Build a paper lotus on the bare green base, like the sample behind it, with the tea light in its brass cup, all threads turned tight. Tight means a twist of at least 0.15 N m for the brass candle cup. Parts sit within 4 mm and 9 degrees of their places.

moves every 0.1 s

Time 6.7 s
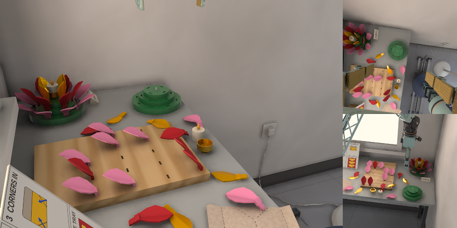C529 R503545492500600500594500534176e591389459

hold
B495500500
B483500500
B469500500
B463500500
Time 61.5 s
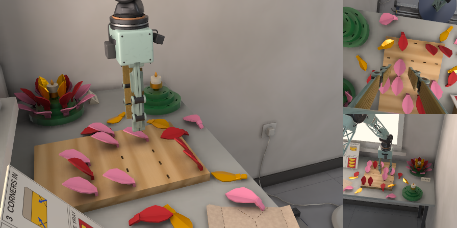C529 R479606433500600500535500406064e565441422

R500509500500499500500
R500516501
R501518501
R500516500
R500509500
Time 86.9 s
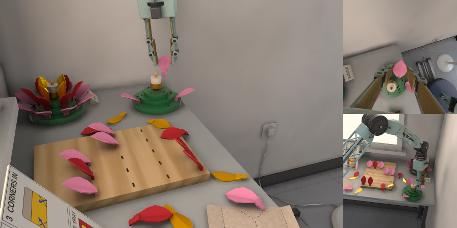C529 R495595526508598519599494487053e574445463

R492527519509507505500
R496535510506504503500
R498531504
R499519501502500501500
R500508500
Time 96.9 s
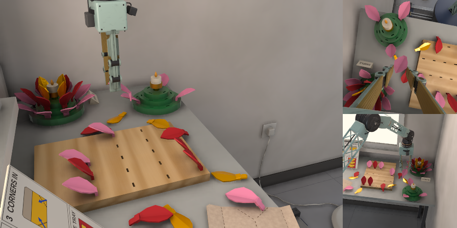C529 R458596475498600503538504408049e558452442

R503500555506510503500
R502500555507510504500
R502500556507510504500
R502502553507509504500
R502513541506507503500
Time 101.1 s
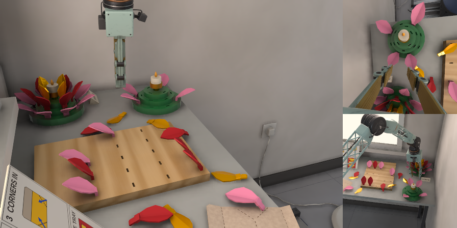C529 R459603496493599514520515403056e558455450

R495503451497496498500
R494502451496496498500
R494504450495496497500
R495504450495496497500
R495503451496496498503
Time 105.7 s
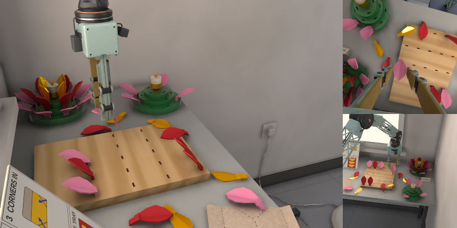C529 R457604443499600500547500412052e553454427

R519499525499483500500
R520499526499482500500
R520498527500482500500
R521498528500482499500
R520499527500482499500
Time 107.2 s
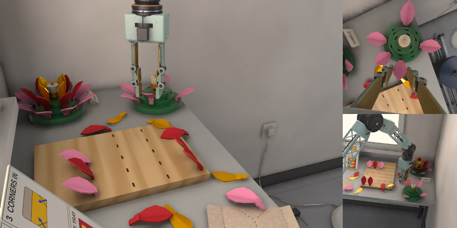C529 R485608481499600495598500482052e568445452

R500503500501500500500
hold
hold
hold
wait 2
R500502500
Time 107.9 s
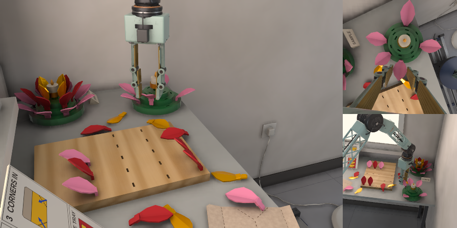C529 R485608481499600496598500482052e568445451

R500505500
R500506500
R500506500
R500507500
R500508500
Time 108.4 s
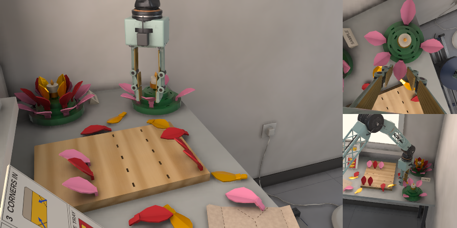C529 R484611481499600496598500482052e566447452

R500507500
R500505500
R500503500
hold
hold
R500500500500500500507
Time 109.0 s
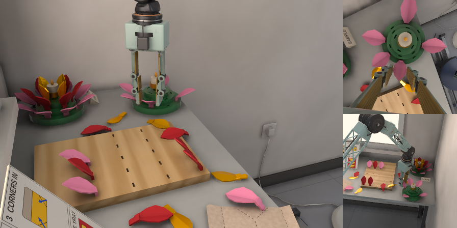C529 R484614481499600496598500482052e565448452

hold
hold
hold
hold
hold
R500494500
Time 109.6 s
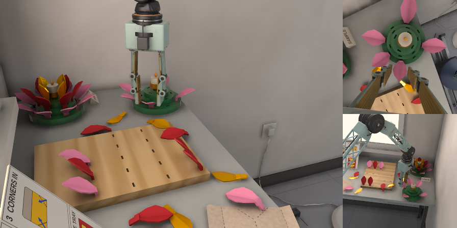C529 R484614481499600496598500482059e565448452

R500486499
R498477492500501500500
R495475482500503501500
R490484467500506502500
R486495454500508502500
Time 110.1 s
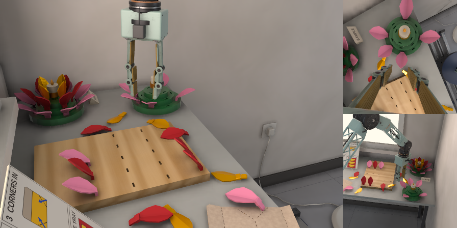C529 R482603471496600497597503475059e569442446

R485502449500508502500
R485501449500508503500
R485500449500509503500
R485501448499509503500
R485500449499508504500
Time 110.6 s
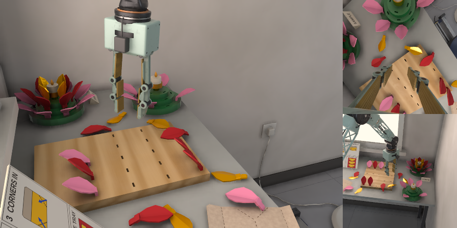C529 R474604442491600499591508459060e567440429

R485500449498508504500
R485500448498508503500
R485501449498508503500
R485501449498508504500
R485501450498508504500
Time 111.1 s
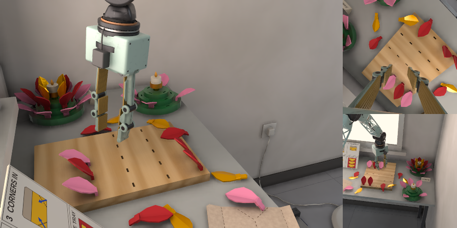C529 R466605413485599500583512445059e565440413

R485500449498508504500
R485500448498508504500
R485500448498508504500
R485500449498508504500
R486501453498507504500
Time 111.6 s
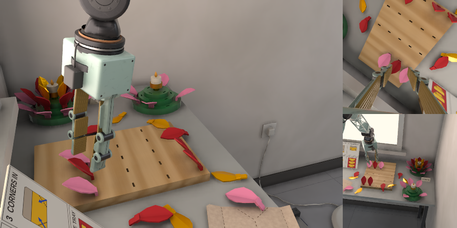C529 R458605385479598501572516432060e563443396

R488501458498506503500
R491501469498505502500
R494501481498503502500
R497499492
hold
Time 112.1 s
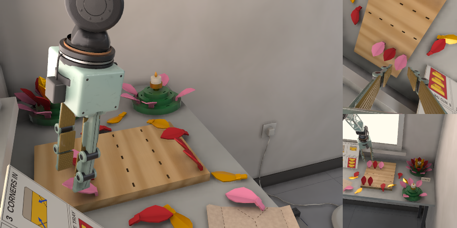C529 R454605373476597501567517427060e562445387

hold
hold
hold
hold
hold
R499504500
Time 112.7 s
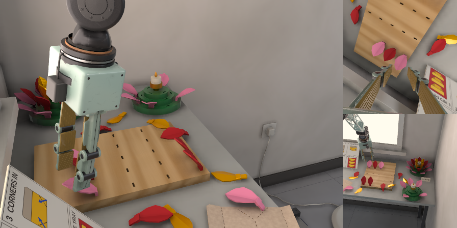C529 R454605373476597501567517427059e562445388

R498509500
R497514500
R497516500
R497514500
R498508500
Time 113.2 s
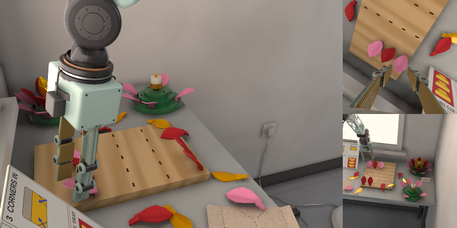C529 R453612373476597501567517427060e558449387

R499503500
hold
hold
R500499500500500500490
hold
hold
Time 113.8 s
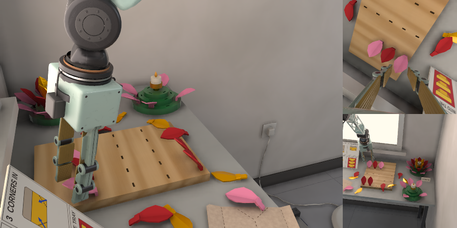C529 R453612373476597501567517427059e557449387

hold
hold
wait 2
R500496500
R500490500
R500484500
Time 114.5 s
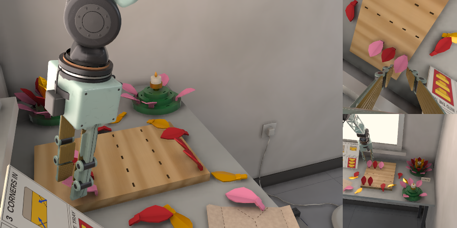C529 R453610373476597501567517427050e558448388

R500481500
R500482500
R500486500
R500494500
R500498500
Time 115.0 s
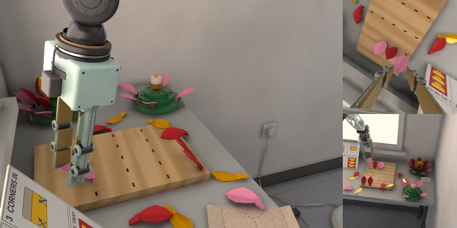C529 R453603373476597500567517427050e562444388

hold
hold
R501494502500499500500
R503488505500497500500
R508482515500493499500
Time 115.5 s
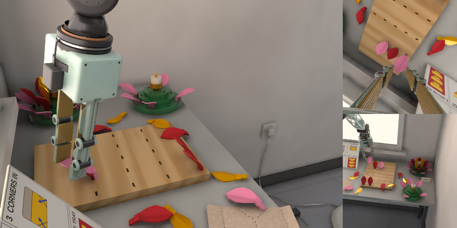C529 R454599375476597500569517430050e563443389

R512483525501488497500
R516490533501485497500
R518497536501483497500
R519501538501483497500
R519500538501483497500
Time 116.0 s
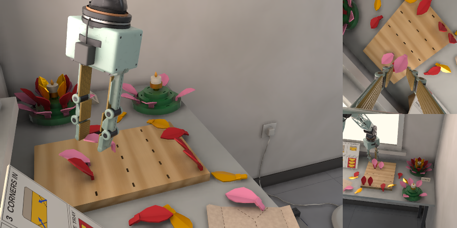C529 R463595394481598495588515454050e569437401

R520500538501482496500
R519500538500482496500
R519501538500483497500
R520500538500483498500
R520500538501483497500
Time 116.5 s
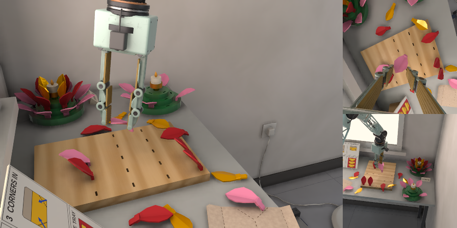C529 R473595415487599489598511486050e572434415

R519500538501483497500
R519500537500482498500
R520500538499482498500
R519500538499483498500
R519501538500483498500
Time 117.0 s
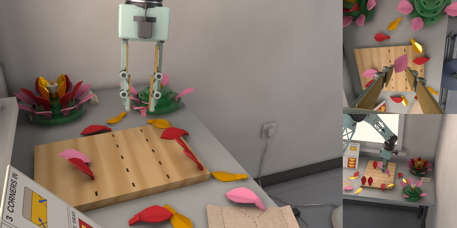C529 R483595434493599485598509516050e575433429

R520500538499483499500
R519500538499483499500
R519500538499482499500
R519500537499482499500
R519501538498483499500
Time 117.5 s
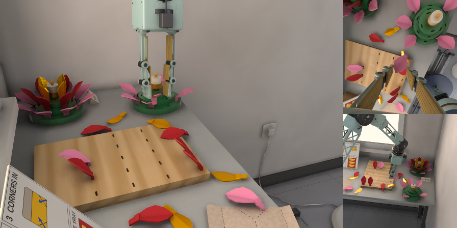C529 R494595457500598480585511551050e577434442

R519501538498483499500
R519501538498483500500
R519500537498483500500
R519500537498483500500
R518503535498484500500
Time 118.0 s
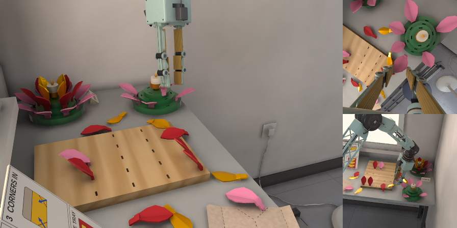C529 R505595478506597475564516575050e580437456

R514514527498487500500
R508526516499491499500
R503526507500496499500
R501517502
R501508500
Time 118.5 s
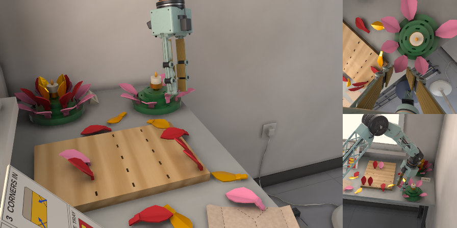C529 R508606484509596473556518581050e576444465

hold
hold
hold
hold
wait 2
R500502500
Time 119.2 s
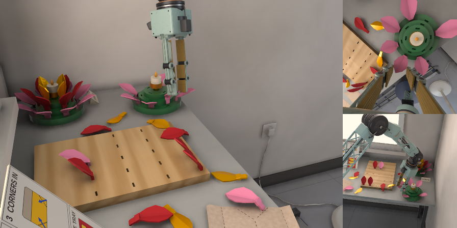C529 R508606484509596474556517581050e576444464

R500504500
R500506499
R500506499
R500507500
R500507501
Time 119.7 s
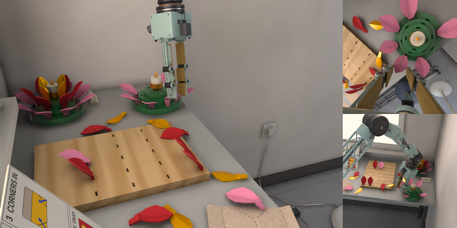C529 R508609484509596474556517581050e574445465

R500507500
R500506500
R500504500
hold
hold
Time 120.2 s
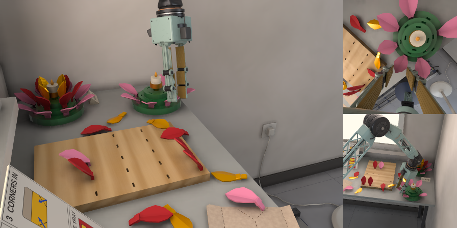C529 R508611484509596474556517581050e573447465

R500500500500500500506
hold
hold
hold
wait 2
R499494502
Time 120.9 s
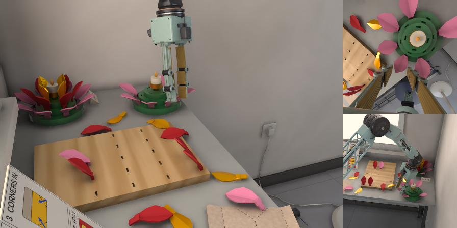C529 R508611484509596474556517581056e573447465

R498486503
R492478498501499501500
R484477489501497503500
R474485475501494504500
R468497464501493505500
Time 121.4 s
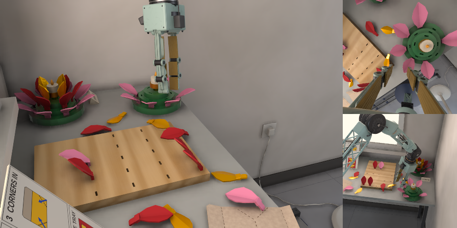C529 R499602477506597476550518585056e575442460

R464504457501492506500
R465502457501492507500
R465502457500492507500
R465502458500493507503
R465502458501493507500
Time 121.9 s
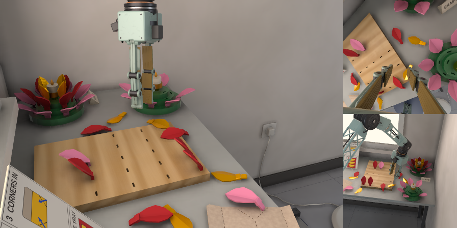C529 R480603454500598479534520592058e567444445

R465501457501492507500
R464502457501492507500
R464502458501493508500
R464502458501493508500
R465502458501492507500
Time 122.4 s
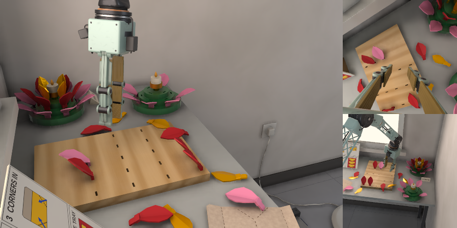C529 R461604430492598481518520596059e560447431

R465503457502492507500
R466502457502493507500
R466501460501493507500
R470502465501493506500
R478501474501495506500
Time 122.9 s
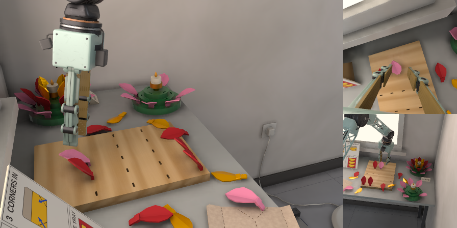C529 R444605409486598484502516599059e553453417

R486501483
R494501493499499503500
hold
hold
hold
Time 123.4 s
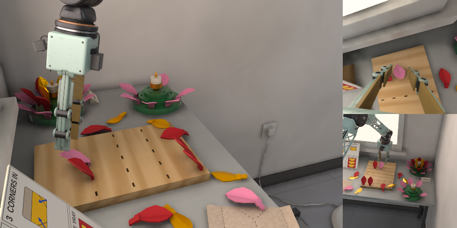C529 R442605406483597484500517599059e552454415

R499500500500500500500
R499500500
hold
hold
hold
R500504499
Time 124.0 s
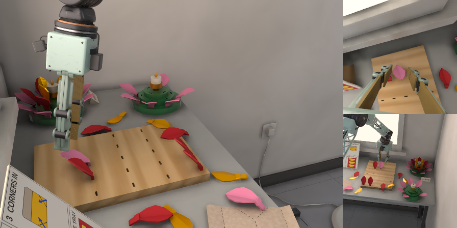C529 R441605406483597484500517599059e552454415

R499509498
R497515498
R496518497
R497515497
R499510498
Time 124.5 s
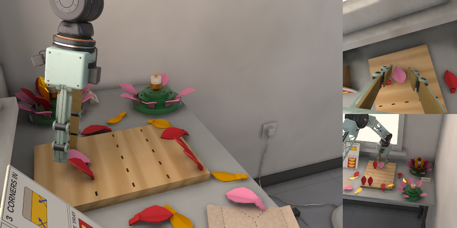C529 R440613405483597484500517599059e548458414

hold
hold
hold
R500500500500500500491
hold
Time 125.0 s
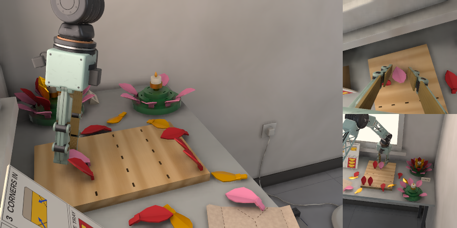C529 R440613405483597484500517599054e548459414

hold
hold
R499499500
R499496500
R500491500
R501484500
